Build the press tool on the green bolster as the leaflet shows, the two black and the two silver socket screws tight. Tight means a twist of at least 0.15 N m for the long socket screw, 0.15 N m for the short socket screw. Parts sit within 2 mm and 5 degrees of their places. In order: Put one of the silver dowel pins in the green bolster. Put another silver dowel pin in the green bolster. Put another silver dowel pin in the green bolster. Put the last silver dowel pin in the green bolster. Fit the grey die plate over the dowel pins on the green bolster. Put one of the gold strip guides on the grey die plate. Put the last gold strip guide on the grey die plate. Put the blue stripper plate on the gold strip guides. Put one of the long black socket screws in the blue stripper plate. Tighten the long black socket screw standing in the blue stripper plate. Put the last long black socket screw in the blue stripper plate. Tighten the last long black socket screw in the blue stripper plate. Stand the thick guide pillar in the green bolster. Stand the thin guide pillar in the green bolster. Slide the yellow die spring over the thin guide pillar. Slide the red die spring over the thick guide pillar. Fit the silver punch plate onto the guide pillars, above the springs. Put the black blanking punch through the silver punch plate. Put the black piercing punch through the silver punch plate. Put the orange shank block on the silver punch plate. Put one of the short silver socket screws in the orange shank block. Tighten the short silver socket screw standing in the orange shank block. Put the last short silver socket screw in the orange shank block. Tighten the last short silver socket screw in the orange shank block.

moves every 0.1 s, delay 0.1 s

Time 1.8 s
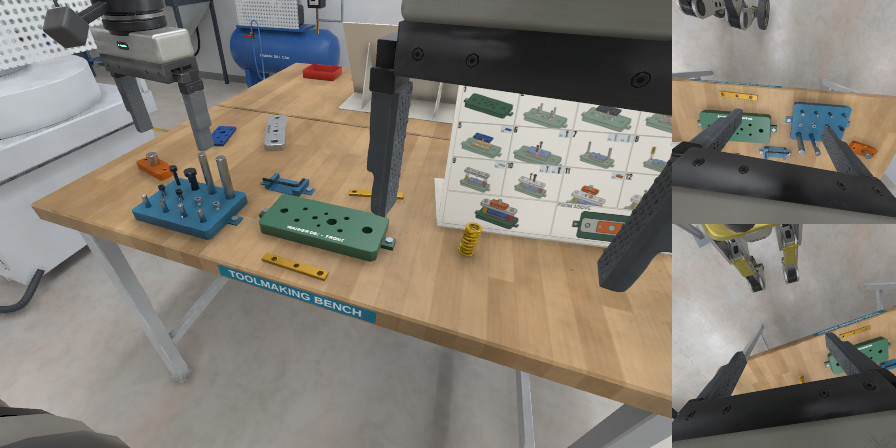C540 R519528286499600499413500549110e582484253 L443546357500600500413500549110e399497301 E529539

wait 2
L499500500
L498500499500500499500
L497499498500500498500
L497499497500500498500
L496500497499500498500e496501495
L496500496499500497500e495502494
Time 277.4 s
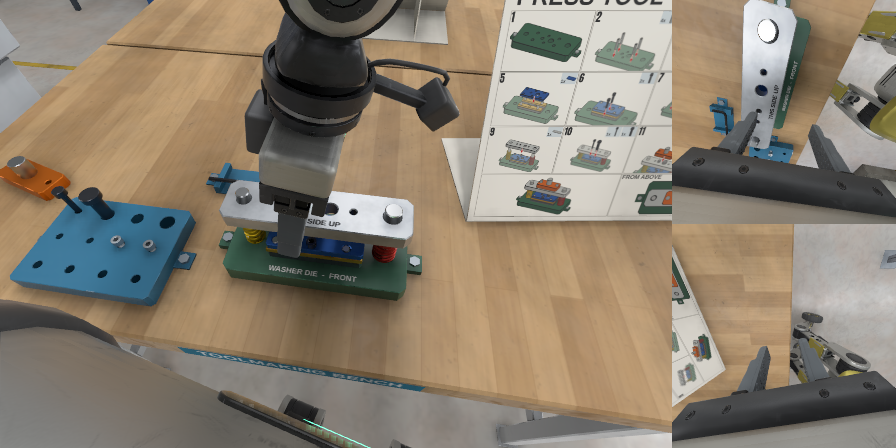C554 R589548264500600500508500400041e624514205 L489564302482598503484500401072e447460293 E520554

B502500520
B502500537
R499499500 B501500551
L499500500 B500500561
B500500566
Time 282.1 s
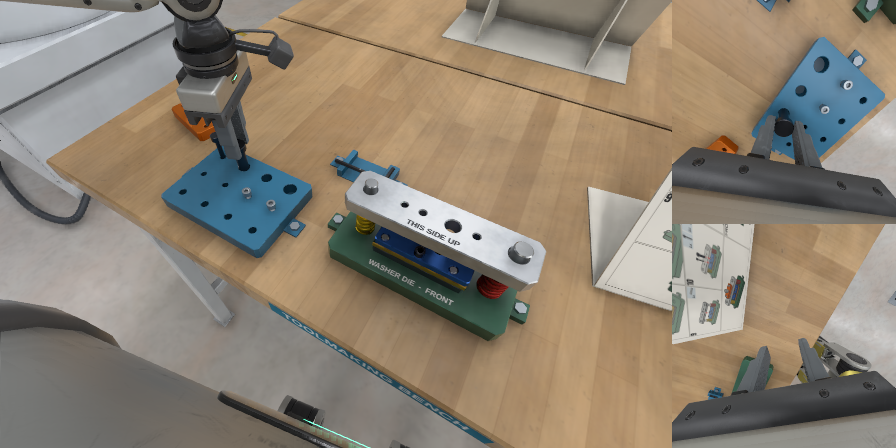C555 R589548264500600500508500400041e624514204 L461582349500600500484500401025e401510312 E520554

L510452494e502484497
L523454486500500500500e511480502
L535461478e519477506
L544473473e527478510
L549483470e533476511
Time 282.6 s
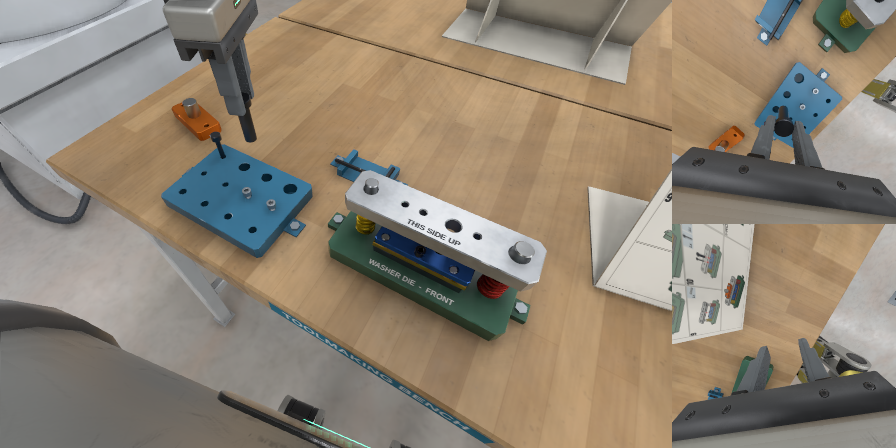C555 R589548264500600500508500400041e624514204 L470559343500600500485500401025e405501312 E520554

L551489469e538476510
L551490468e541479509
L551490468e544482508
L551490468e547480504
L552490468e551468491
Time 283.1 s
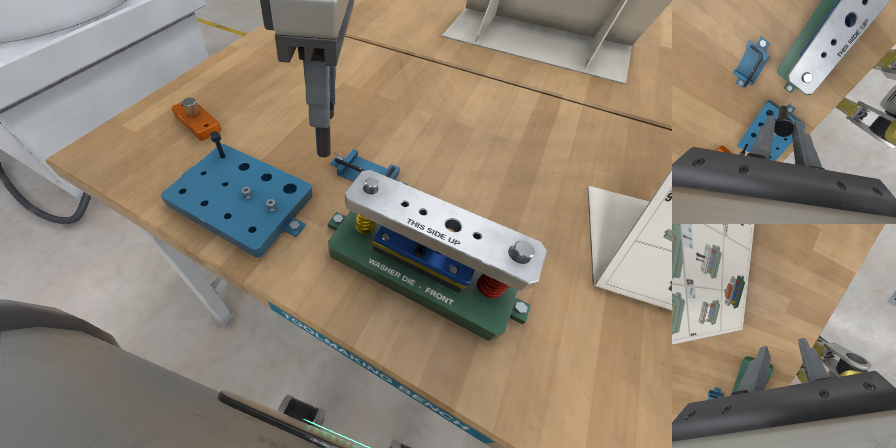C555 R589548264500600500508500400041e624514204 L500551324499600500485500401025e432487318 E520554

L552490468e555459478
L551490469e555462471
L548494471e552472471
L536506479e541485478
L522518487e529494487
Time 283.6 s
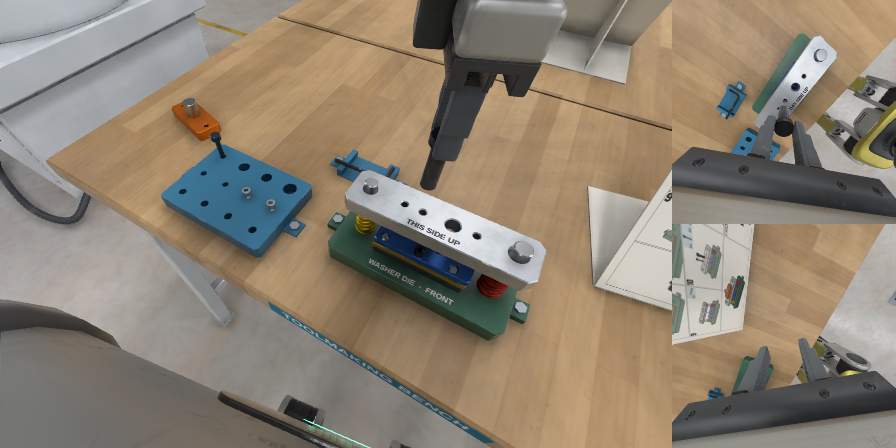C555 R589548264500600500508500400041e624514204 L525547309499600500485500401025e456472307 E520554

L510522495e517499494
L503519499e509501498
L500511500e503501500
hold
hold
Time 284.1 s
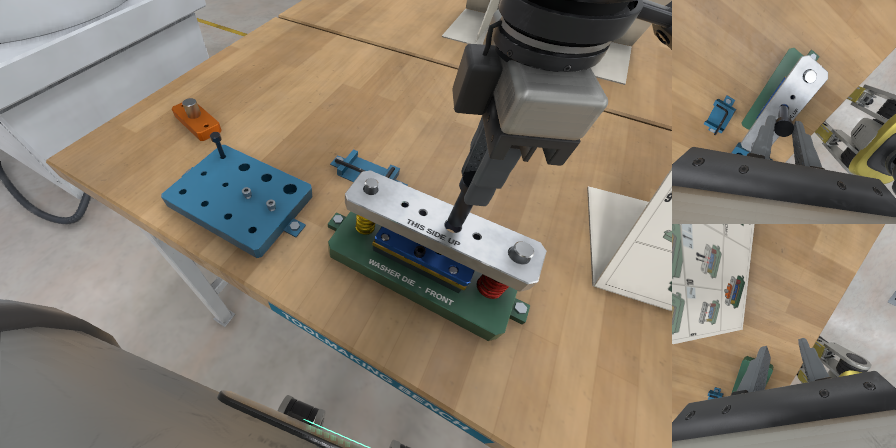C555 R589548264500600500508500400041e624514204 L531557305500600500485500401025e466471303 E520554

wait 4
L500500500
L500501499
L500503499
L500504500
L500504500
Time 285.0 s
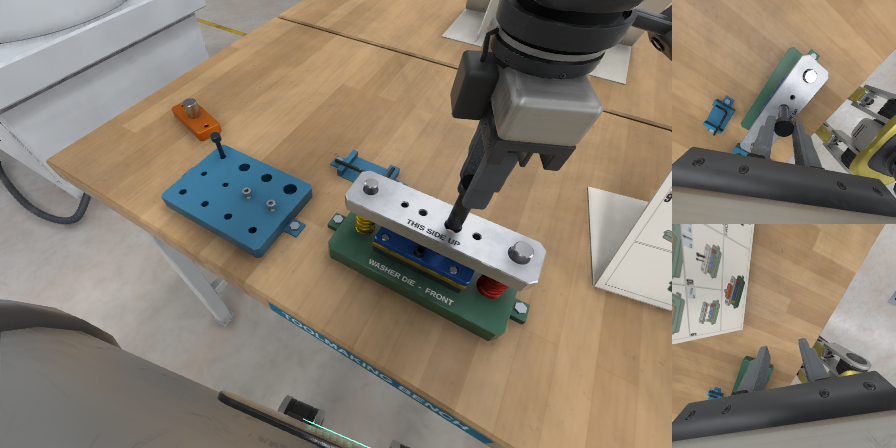C555 R589548264500600500508500400041e624514204 L531558305500600500485500401025e466471304 E520554

L500504500
L500504500
L500505500
L500504500
hold
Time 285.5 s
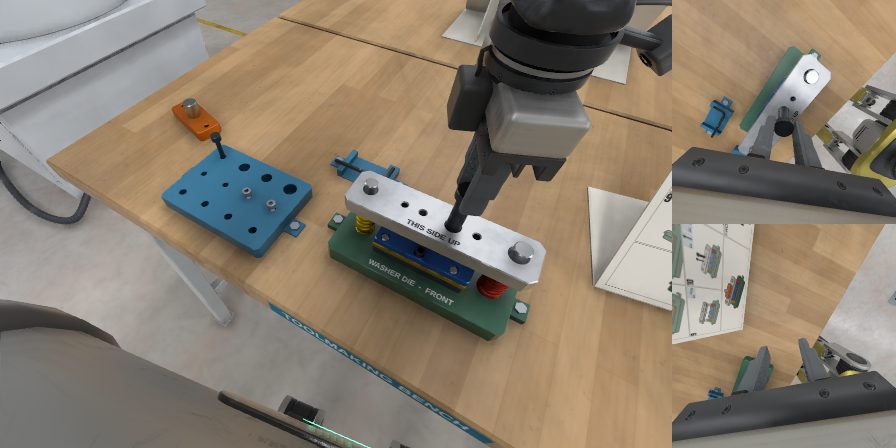C555 R589548264500600500508500400041e624514204 L531560305500600500485500401025e467472304 E520554

hold
hold
L500502500
L500508500
L500514500
L500517500
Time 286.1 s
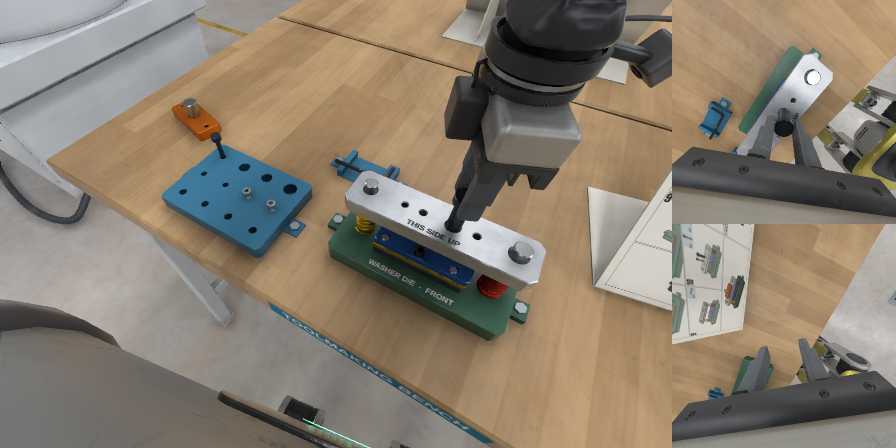C555 R589548264500600500508500400041e624514204 L531564305500600500485500401025e469473304 E520554

L500517500
L500516500
L500513500
L500509500
L500505500
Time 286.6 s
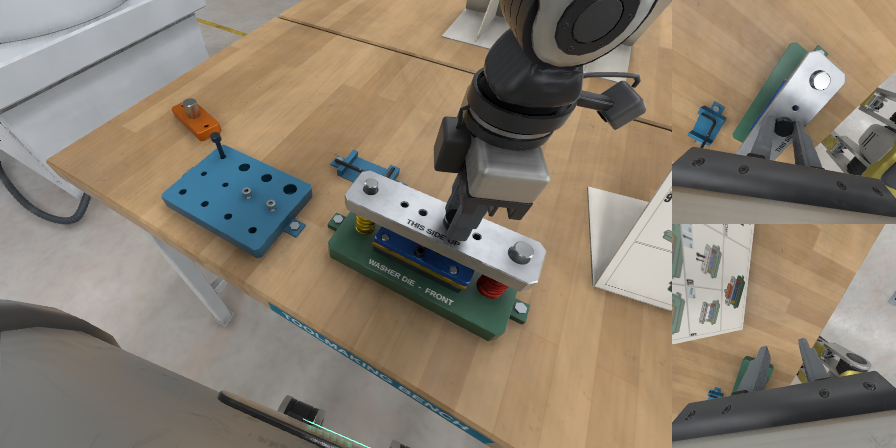C555 R589548264500600500508500400041e624514204 L531571305500600500485500401025e472474304 E520554

hold
hold
L500500500500500499515
L500499500
hold
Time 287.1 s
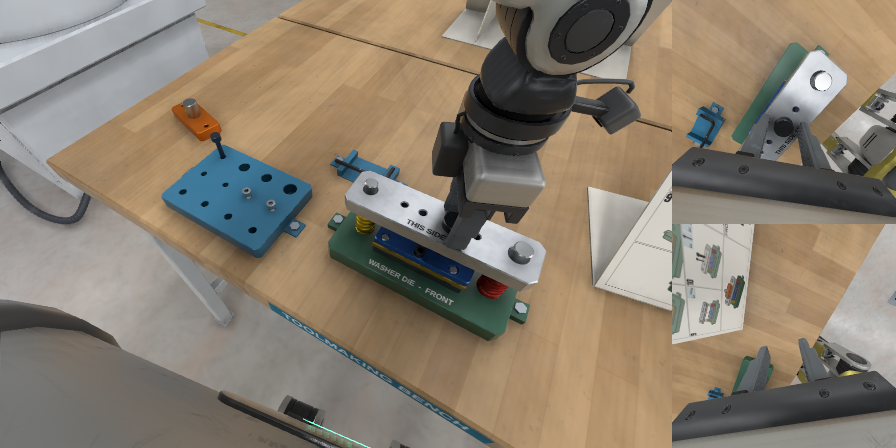C555 R589548264500600500508500400041e624514204 L531572305501600500485500401040e473474304 E520554

hold
hold
L499486501e494494496
L494473504500500501496e485489495
L478476513e471490501
L462488524499500500496e460494507
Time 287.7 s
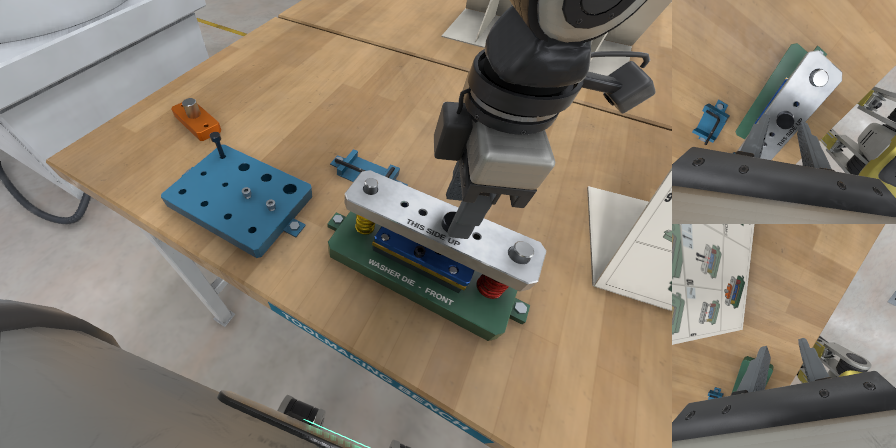C555 R589548264500600500508500400041e624514204 L530566306500600500485501401037e469472302 E520554

L452499530e456498510
L449504531
L449507531
L450507532
L450507532e450519510
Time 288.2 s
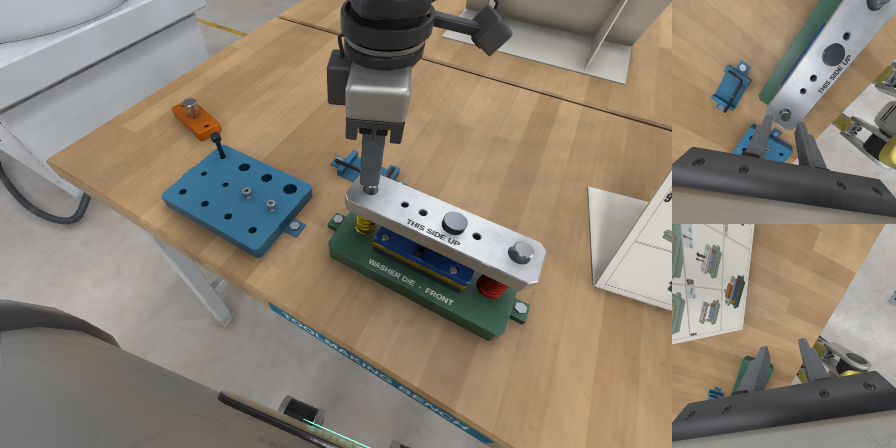C555 R589548264500600500508500400041e624514204 L505565321501600499485499401033e445471307 E520554

L450507531501500501497e442532514
L449507531e440542512
L449507532500500501500e443546506
L449507532e449548500
L449507532e456547496
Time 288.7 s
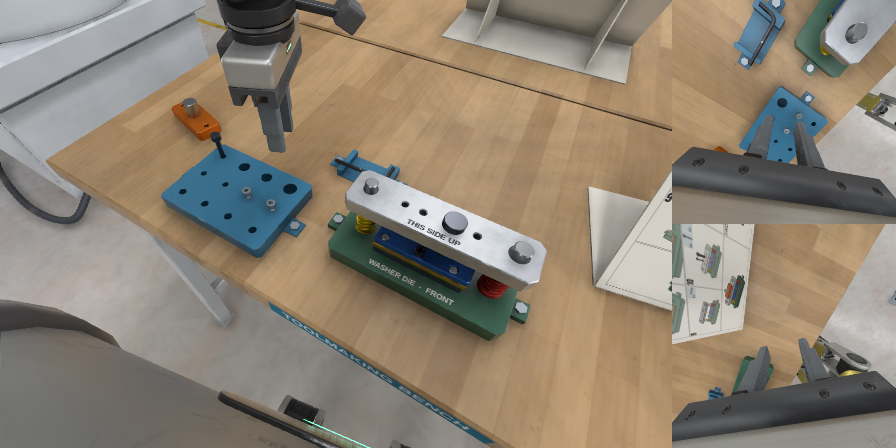C555 R589548264500600500508500400041e624514204 L478568338501600499484499401030e415489312 E520554

L450508531e465543493
L452511529e474533491
L466520521e485522494
L482527513e495516500
L493525506e499512502
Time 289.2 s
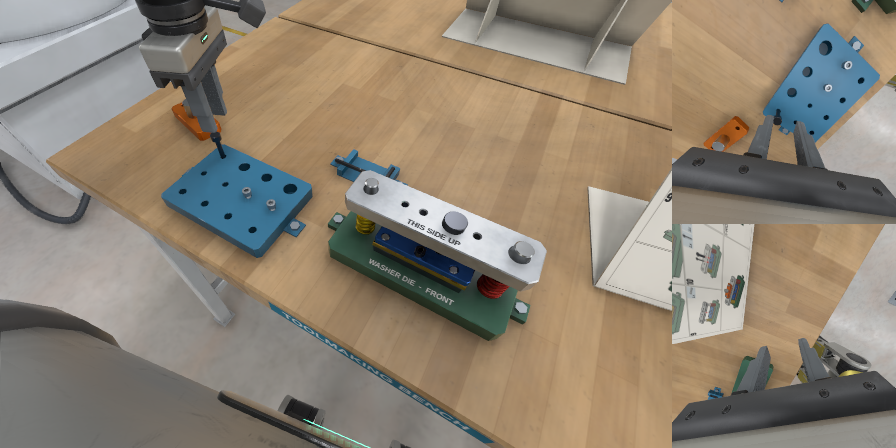C555 R589548264500600500508500400041e624514204 L452577353500600499484499401030e397511309 E520554

L498518502e500508502
L500510500
L501504500
hold
hold
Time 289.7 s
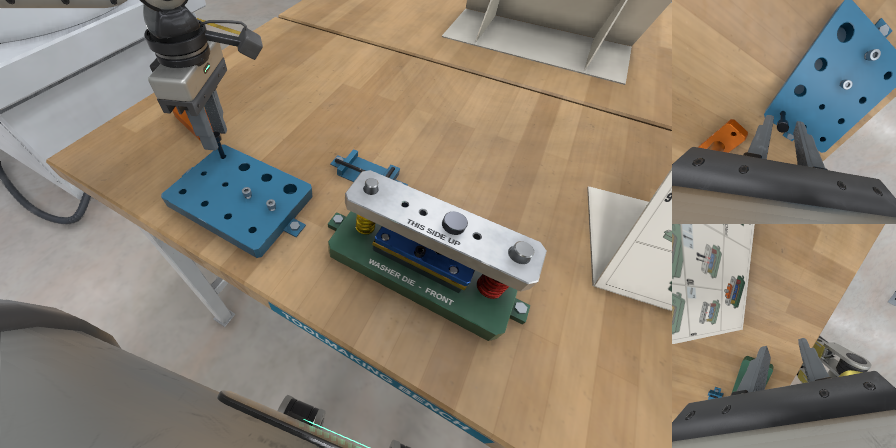C555 R589548264500600500508500400041e624514204 L451583354500600499484499401030e397513310 E520554

L500500500
hold
L500500500500500500470
hold
L500501501501500500500
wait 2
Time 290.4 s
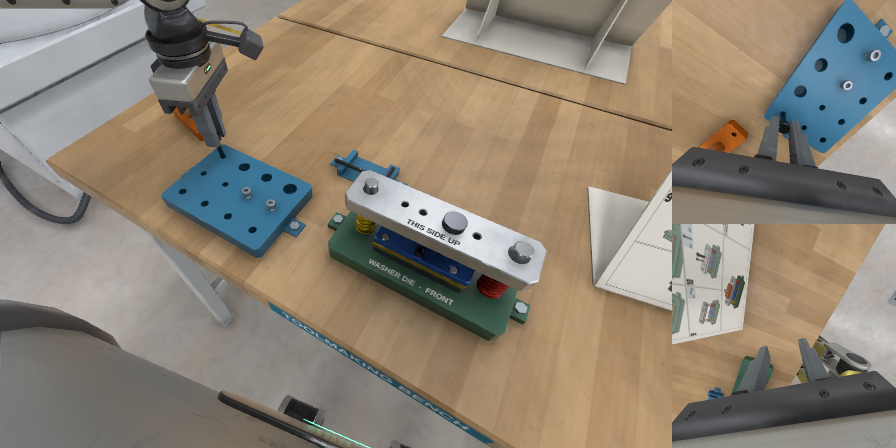C555 R589548264500600500508500400041e624514204 L451584355500600500484500401015e397513310 E520554

hold
L499488500
L501475499
L510465494
L520462488
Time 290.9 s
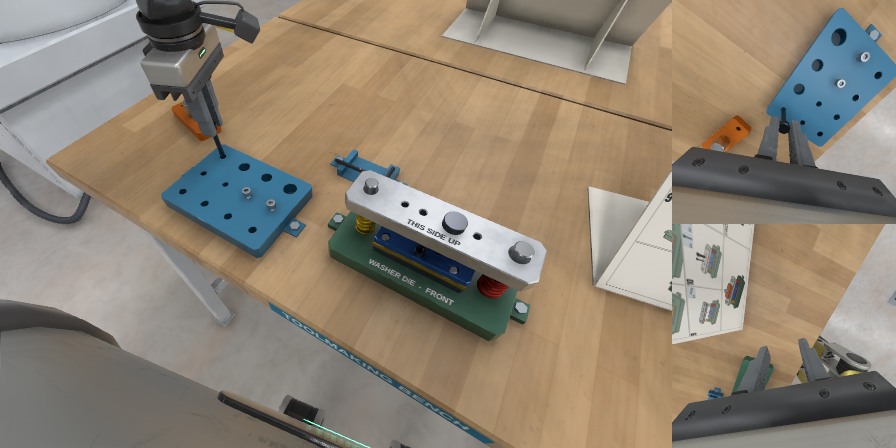C555 R589548264500600500508500400041e624514204 L452577354500600500484500401015e397512309 E520554

L534468480
L544478473e520481511
L548484470e526479513
L549484470
L549484470
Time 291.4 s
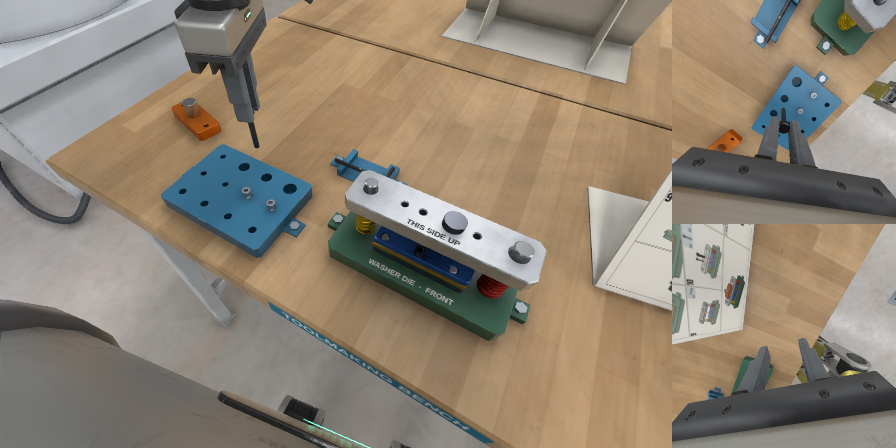C555 R589547264500600500508500400041e624514204 L475561340499600501484500401015e408501315 E520554

L549484470
L549484470e539479510
L549484470e542479507
L548483470e545476502
L548484470e549462489
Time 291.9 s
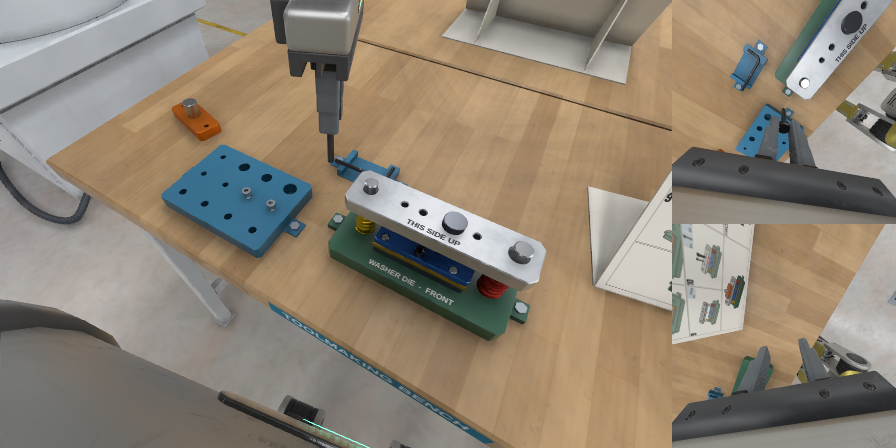C555 R589548264500600500508500400041e624514204 L499554325499600501484500401015e426492319 E520554

L549484470e552454477
L546488471e550461474
L534502479e539477480
L521517488499500499500e528489487
L509522495e517497494
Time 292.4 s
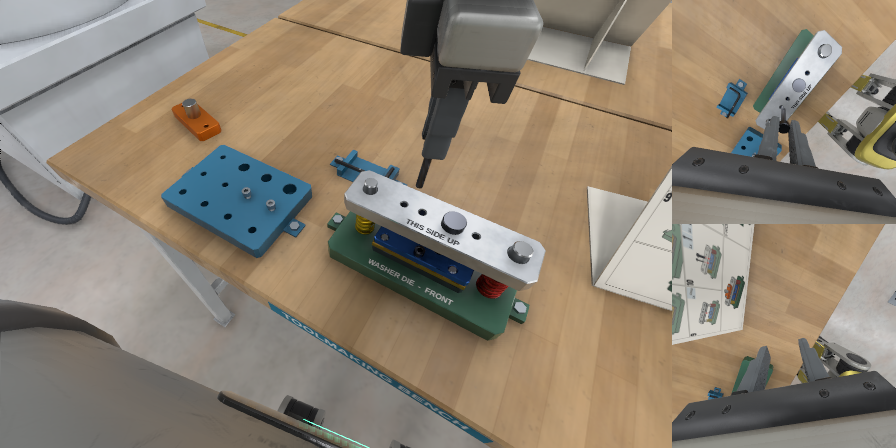C555 R589548264500600500508500400041e624514204 L522552310499600500485500401015e455473308 E520554

L502518499e508500499
L500510500
hold
hold
L499500500
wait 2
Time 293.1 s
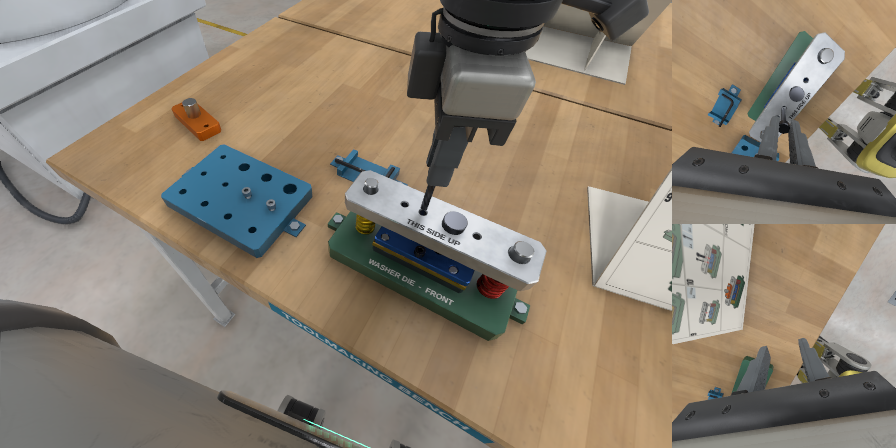C555 R589548264500600500508500400041e624514204 L523557310500600500485500401015e457473308 E520554

hold
L501500500
hold
L501502500
L500504500
L500505500
L500505500
L500505500
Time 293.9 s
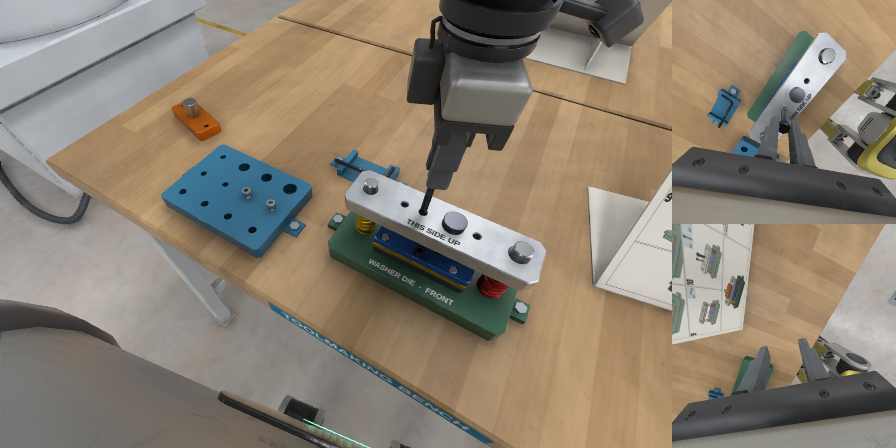C555 R589548264500600500508500400041e624514204 L523558310500600500485500401015e458474309 E520554

L500505500
L500504500
hold
hold
hold
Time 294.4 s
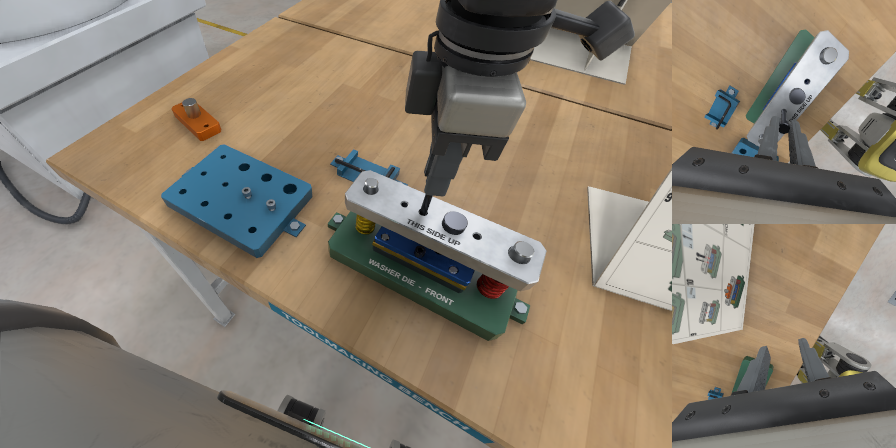C555 R589548264500600500508500400041e624514204 L523560310500600500485500401015e458474309 E520554

L500503500
L500508500
L500514500501500500500
L500518500
L500518501
L500517501
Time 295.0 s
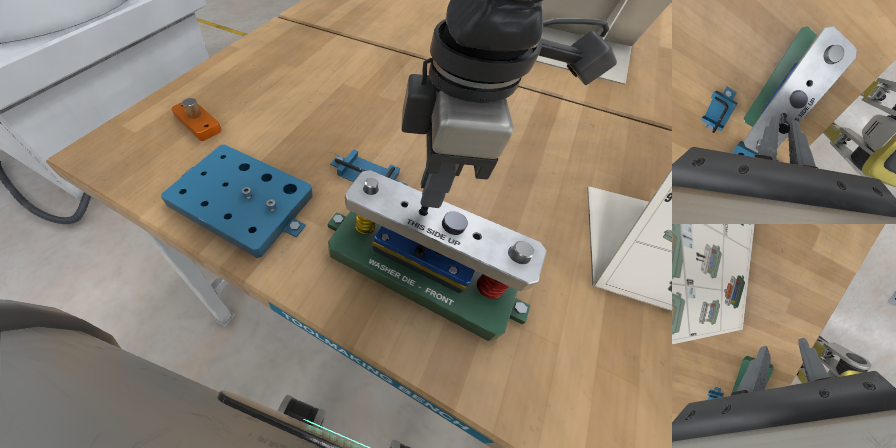C555 R589548264500600500508500400041e624514204 L523566310500600500485500401015e461474308 E520554

L500513501
L500509500
L500505500
hold
hold
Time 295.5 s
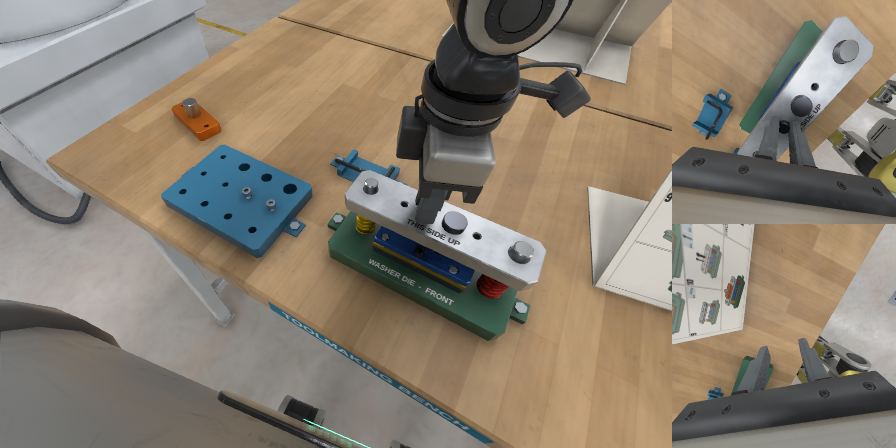C555 R589548264500600500508500400041e624514204 L523572310500600501485500401015e465475308 E520554

hold
L500500500500500500515e503497496
hold
hold
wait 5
L499486501500501500503
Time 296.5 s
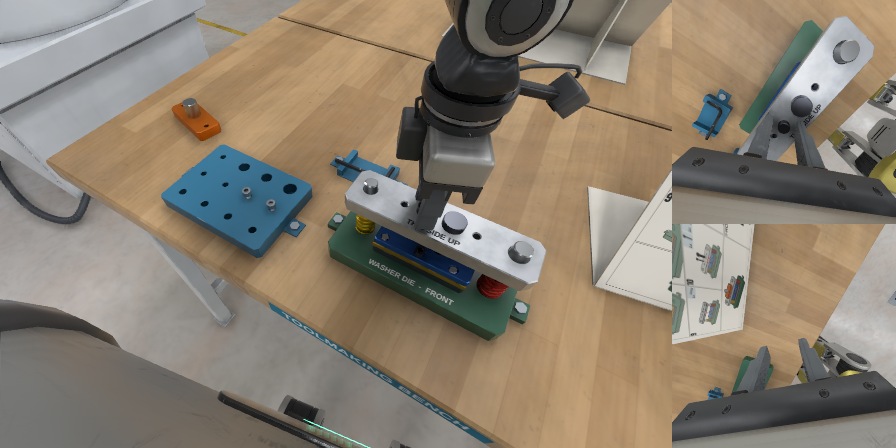C555 R589548264500600500508500400041e624514204 L523572310500600501485501401030e465474307 E520554

L495474504500502500513
L482476515500504500500
L467485527500506500510
L459495534500508500500
L456501536500508500510e458508508
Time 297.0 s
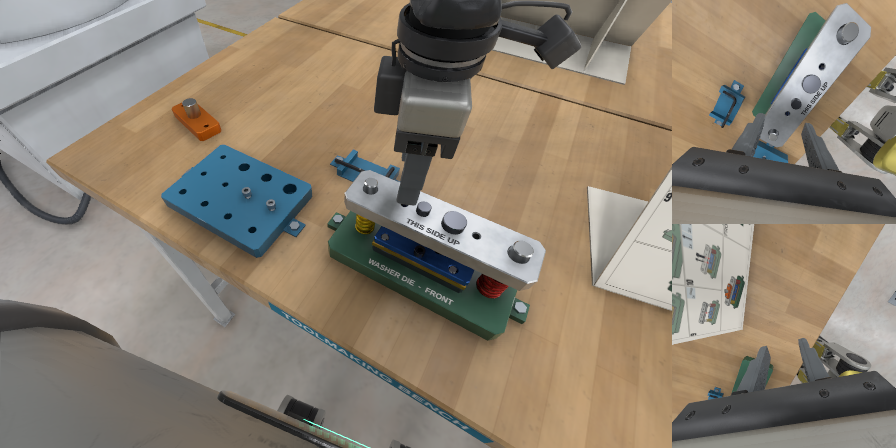C555 R589548264500600500508500400041e624514204 L516563316500600501479501402053e453473308 E520554

L455504536500509501500e455517511
L455505536500509501507e448531517
L455505536500509500500e446542517
L455505536500509500500e449546511
L455505536501509501500e459539504
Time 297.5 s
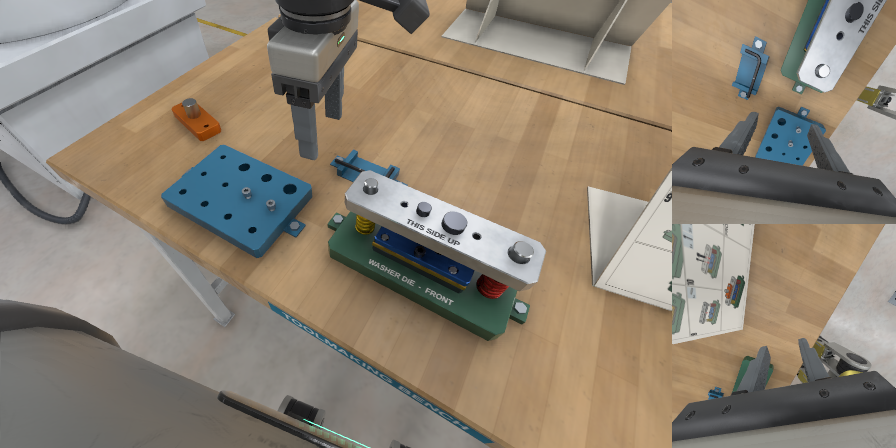C555 R589548264500600500508500400041e624514204 L491565336501600500462500407070e426486315 E520554

L455505537501510501500e466530498
L456504537500510500500e473525496
L456504536500509500500
L456504536500509501500
L455504536500510501500
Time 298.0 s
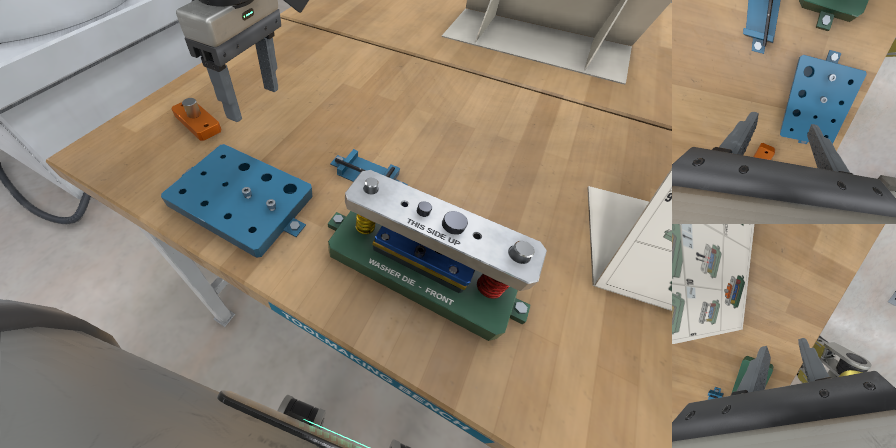C555 R589547264500600500508500400041e624514204 L465567357501600500445500416070e406504314 E520554

L455505535500510501500
L456505536501509500500e496506499
L456505536501508500500e501504502
L458506535501508500500
L466514528500507501500
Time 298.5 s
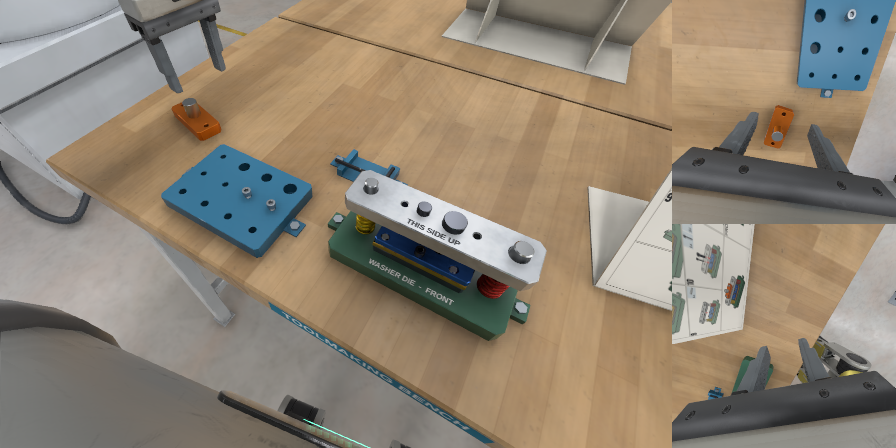C555 R589547264500600500508500400041e624514204 L442569375501600500433500426070e405507314 E520554

L476522520500506501500
L489524511
L497520504501502500500
L500512500
L500506500
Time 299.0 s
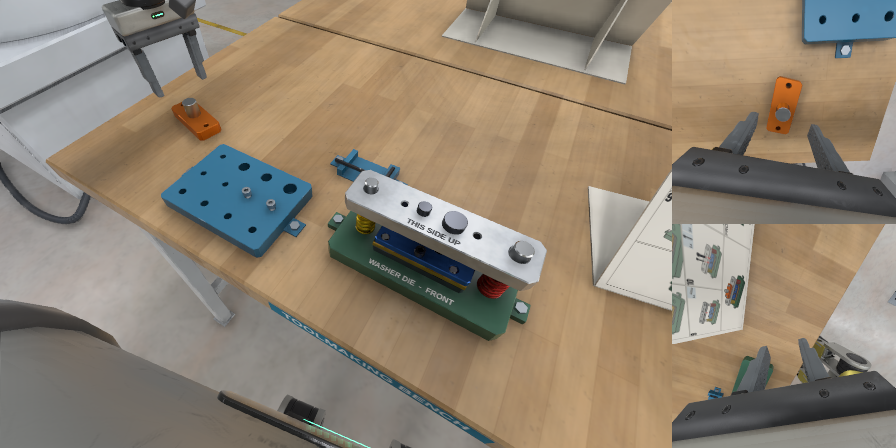C555 R589547264500600500508500400041e624514204 L431579384500600499426500432070e407513317 E520554

hold
L501500500
hold
hold
L501510500
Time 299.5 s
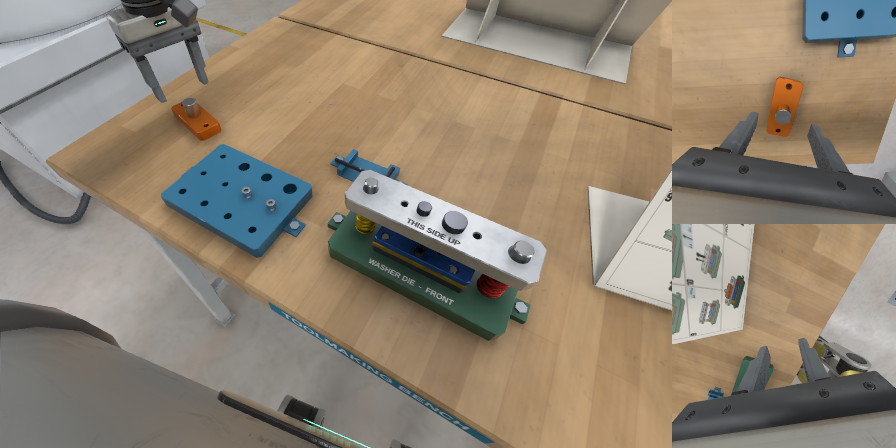C555 R589547264500600500508500400041e624514204 L431581384500600500426500432070e407514317 E520554

L502521501500499500500
L502527501
L501527500e504506503
L500522500e503506502
L500515500e502506502
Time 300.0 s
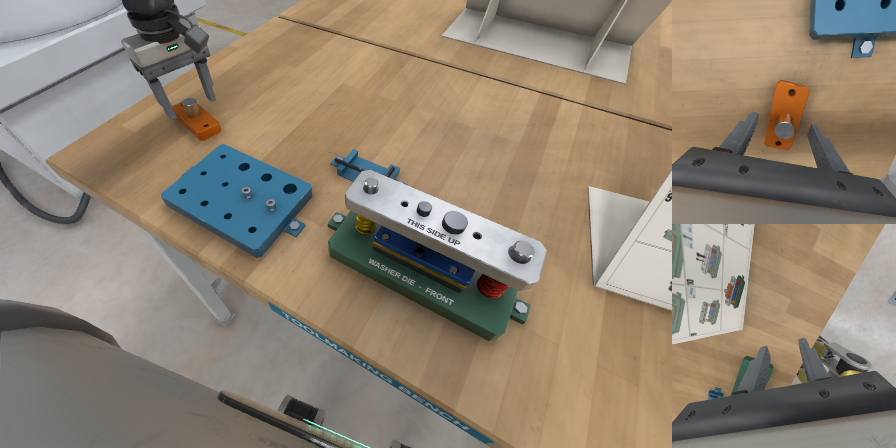C555 R589548264500600500508500400041e624514204 L432591384500600500427500432070e409517319 E520554

L500511500
L500509500
L500507500
hold
L500501500
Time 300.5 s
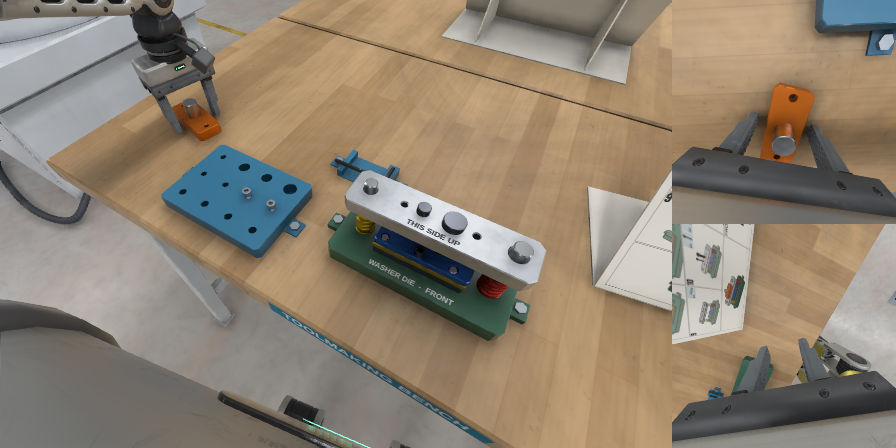C555 R589548264500600500508500400041e624514204 L432598384500600500427500432070e409520320 E520554

hold
hold
L499500500500500500460
L499500500501501501460
L499500500501501501460
L500500500500500500490
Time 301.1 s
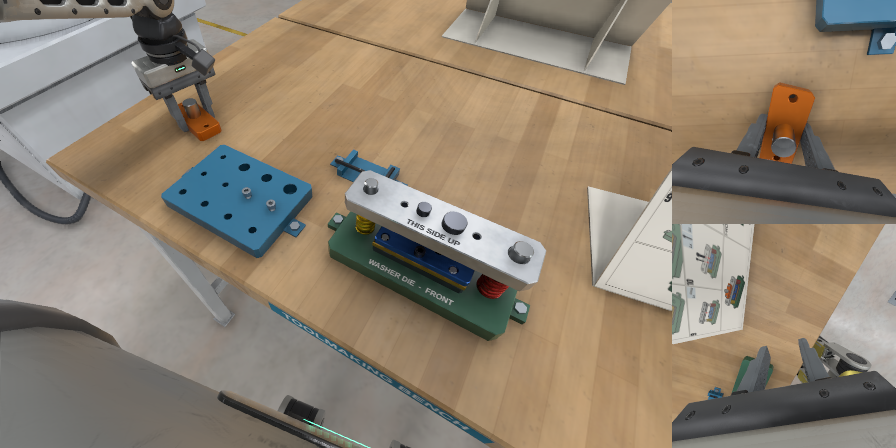C555 R589548264500600500508500400041e624514204 L432598384500600500427500432046e409520320 E520554

L500500500500500500490
L500500500500500500490
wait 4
L500488500
L502475499
L512464492501499500500
L523461482500498500500
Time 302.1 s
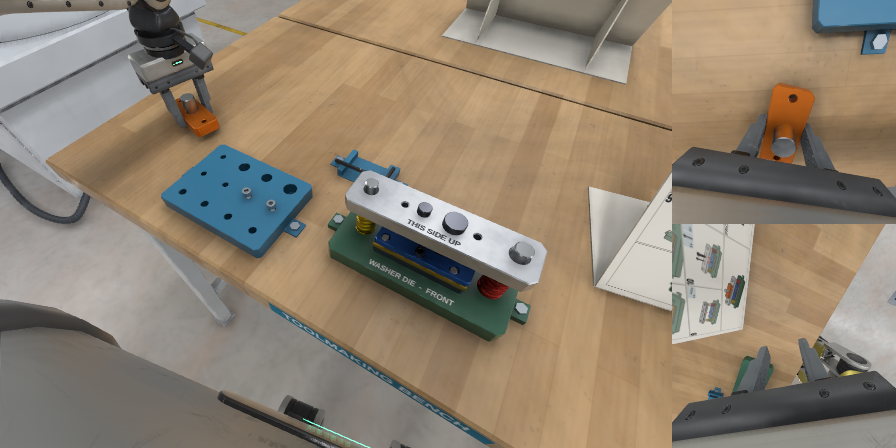C555 R589548264500600500508500400041e624514204 L432592384499600500427500432046e407517318 E520554

L534468474500497500500
L542478468500497499500
L545484464500497499500
L545484464500496500500
L545484464500496500500
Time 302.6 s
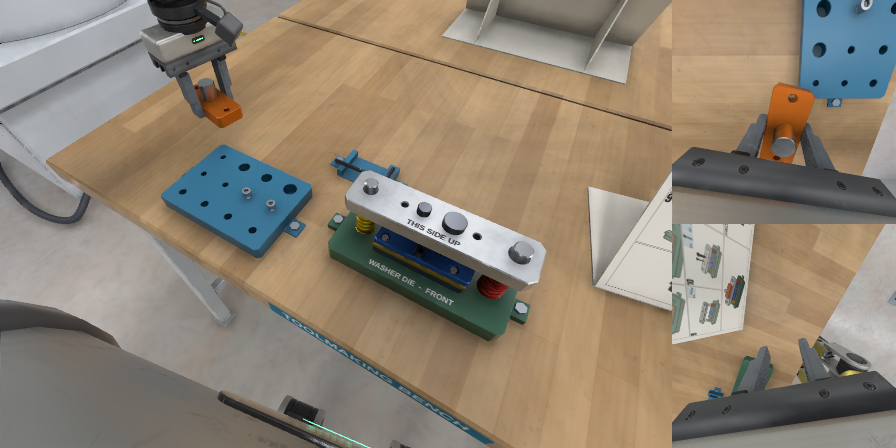C555 R589548264500600500508500400041e624514204 L450580370500600501430500429046e404512315 E520554

L546484464499496499500
L546484464499496499500e515487506
L546483464500497500500e520485508
L545484464500497500500e522485508
L545484464500496499500e526484508
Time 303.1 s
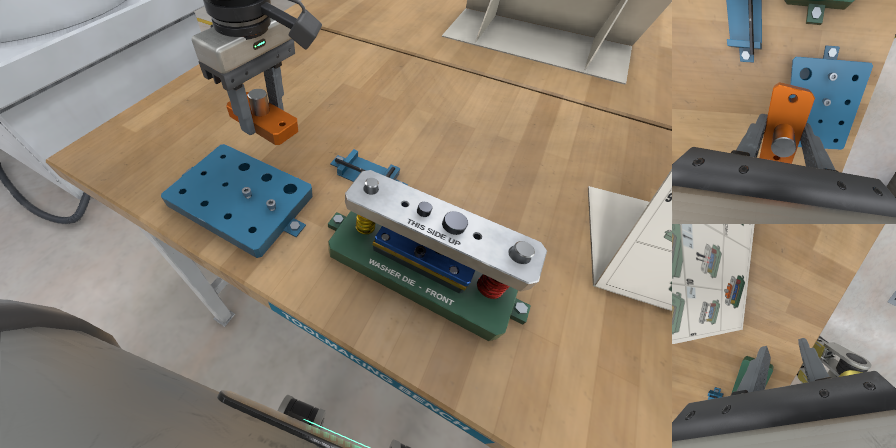C555 R589548264500600500508500400041e624514204 L474573350499600500436500424046e411506318 E520554

L545485464500496499500e530484508
L545484464500496500500e534484508
L545484464499496500500e538483506
L545484464499497499500e541479502
L544484464500497499500e542480499
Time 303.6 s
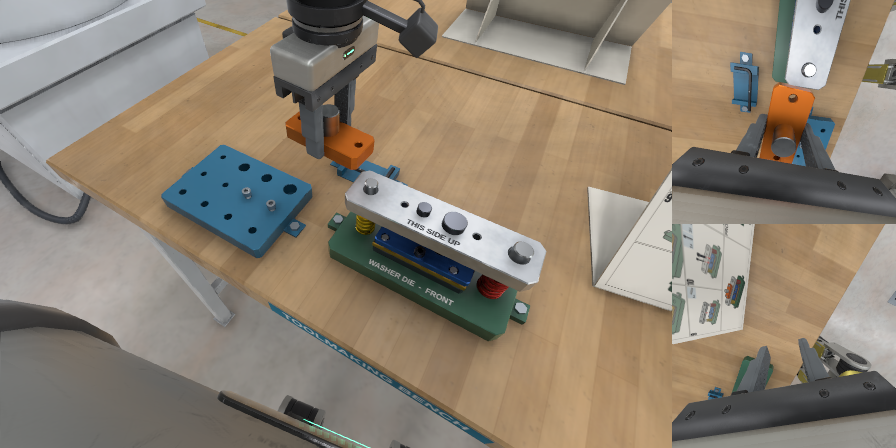C555 R589548264500600500508500400041e624514204 L499565330499600500442500419046e429497322 E520554

L544485464500497500500e544483497
L544486465500497500500e546486495
L542489467500497499500e543489493
L531502475500498499500e533496495
L518516485e523504499
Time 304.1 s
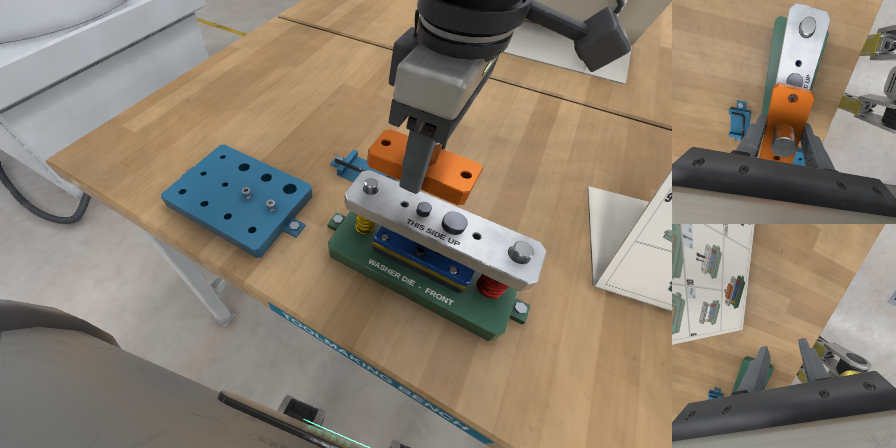C555 R589548264500600500508500400041e624514204 L522559311500600500446500416046e453488320 E520554

L507520495500499500500e512508503
L501517499e505507503
L499509500e501504502
Le500501500
hold
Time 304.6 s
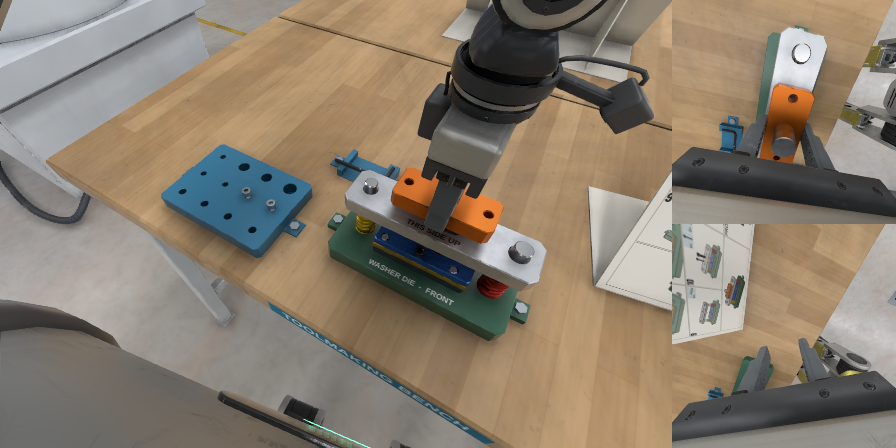C555 R589548264500600500508500400041e624514204 L527568307500600500448500415046e460492321 E520554

hold
hold
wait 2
L501492500
L501488500
L501496499
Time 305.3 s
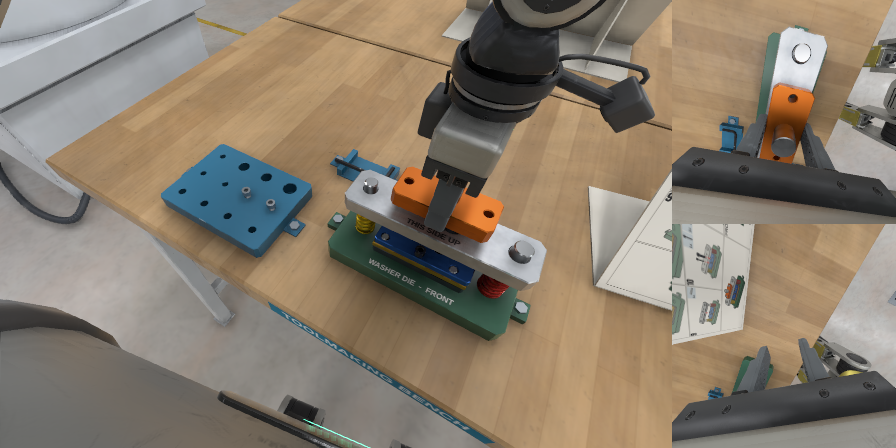C555 R589547264500600500508500400041e624514204 L527566307500600500448500415046e459490320 E520554

L500507499
L499507499
L500501500
hold
hold
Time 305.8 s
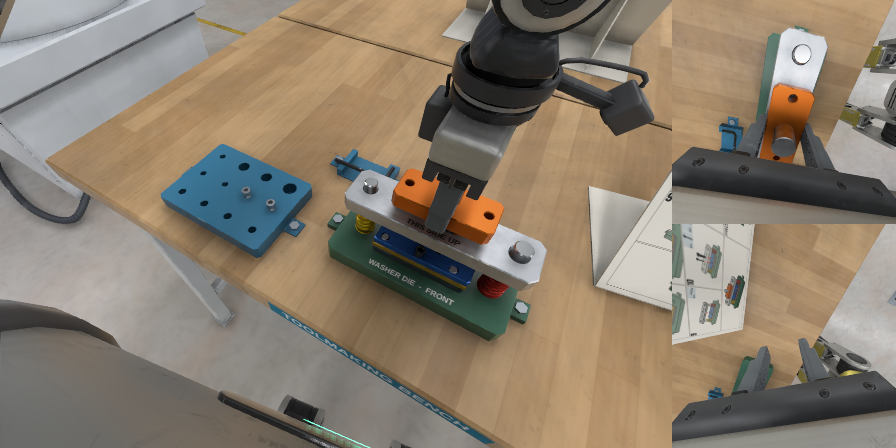C555 R589547264500600500508500400041e624514204 L527568307500600500448500415046e460492321 E520554

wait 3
L500498499
L500500499
L500502499
L499503499
L499503499
L500503500
